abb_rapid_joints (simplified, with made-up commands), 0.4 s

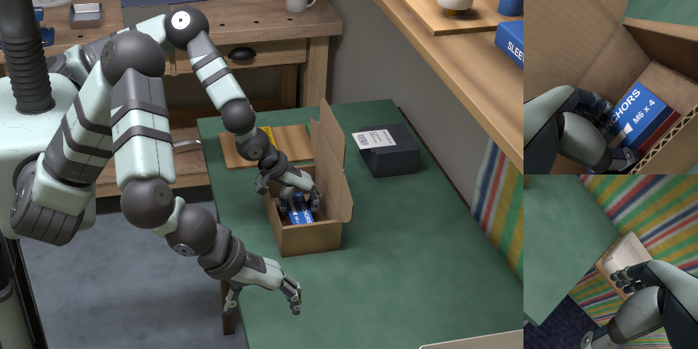R joints 148 -5 -75 124 -68 -10 -29, 383 -413 1058, 0 0 -100, 100 0 0, 81, tips 13 -10 103, 18 89 104, 3 90 105, -11 90 102. L joints 115 1 52 93 51 15 0, 550 2 885, 0 -1 -100, -100 3 0, 43, tips 13 -11 105, 18 -66 105, 3 -66 105, -10 -66 102. Torso joints 703. Base. Camera 244 -1127 1835, 16 79 -59, 98 -19 0
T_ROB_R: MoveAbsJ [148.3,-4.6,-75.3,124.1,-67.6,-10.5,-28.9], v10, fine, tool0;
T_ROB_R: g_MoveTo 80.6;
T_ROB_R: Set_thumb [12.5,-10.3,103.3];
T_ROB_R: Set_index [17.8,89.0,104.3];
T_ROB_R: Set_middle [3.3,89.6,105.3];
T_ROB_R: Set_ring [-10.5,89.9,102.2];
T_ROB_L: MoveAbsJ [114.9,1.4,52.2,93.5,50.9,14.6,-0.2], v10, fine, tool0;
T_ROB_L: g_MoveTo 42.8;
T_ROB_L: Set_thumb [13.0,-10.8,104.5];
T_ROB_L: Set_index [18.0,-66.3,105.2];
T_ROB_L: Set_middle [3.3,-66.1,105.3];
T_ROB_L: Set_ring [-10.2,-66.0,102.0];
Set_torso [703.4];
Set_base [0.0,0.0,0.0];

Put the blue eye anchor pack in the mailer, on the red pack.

T_ROB_L: g_MoveTo 45.2;
T_ROB_L: Set_thumb [13.0,-9.5,104.6];
T_ROB_L: Set_index [18.0,-67.4,105.3];
T_ROB_L: Set_middle [3.3,-67.2,105.4];
T_ROB_L: Set_ring [-10.2,-67.0,102.1];
